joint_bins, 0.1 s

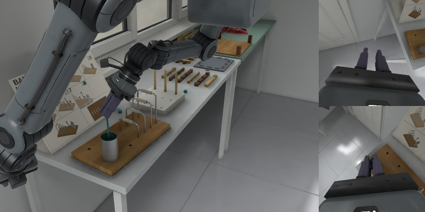R joints 19 0 -76 98 -4 -68 -149, 303 242 1008, 37 50 -79, 81 -59 0, 13. L joints 63 98 -119 94 2 18 -113, 341 575 977, 58 -27 -77, -42 -91 0, 25. Torso joints 598. Base. Camera -256 928 1483, 42 -78 -46, -88 -47 0

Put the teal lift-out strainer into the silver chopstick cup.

129 129 124 121 131 136 130 0 128 128 128 128 128 128 128 69 128 128 128 128
